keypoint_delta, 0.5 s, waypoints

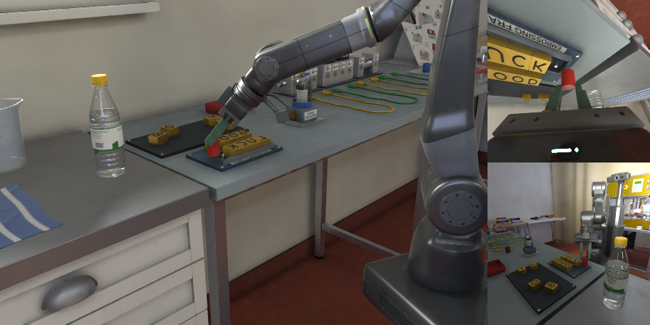R -78 344 1048, -63 77 13, -22 0 -98, 26. Base. Camera 1274, -1 36 93, 100 3 0

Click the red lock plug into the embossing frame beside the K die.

R515501513498501480507502531
